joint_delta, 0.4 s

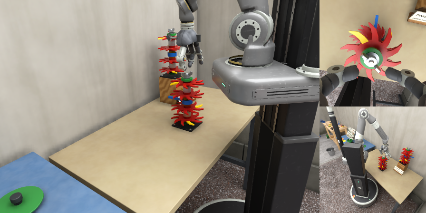R joints 31 12 -37 134 2 43 33, 212 -337 310, 1 0 -100, -53 -85 0, 46, tips 0 -36 161, 30 111 168, 0 33 164, -30 111 168. Torso joints 881. Base. Camera 382 759 601, -2 -91 -41, -100 5 -6

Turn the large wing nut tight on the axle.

R458407473464363627558509t500496503i500510492m500505503r500513490 B500500500
